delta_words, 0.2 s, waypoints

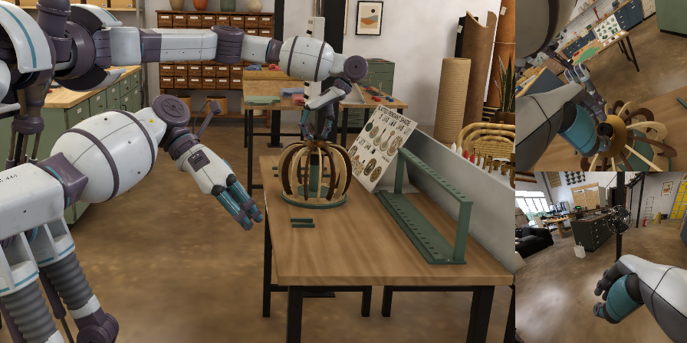R -11 374 950, 57 81 13, 23 0 -97, 15, tips 21 40 154, 33 75 155, 9 75 155. L 211 384 1743, 0 100 -1, 97 1 23, 31, tips 22 -32 153, 34 -83 155, 9 -84 154. Base. Camera 1437, 1 29 96, 100 -2 0

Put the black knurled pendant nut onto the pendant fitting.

R right 0 close 1t500500500i500500500 L away 1 ccw 21 close 1t500500500i500500500m500500500 B500500500
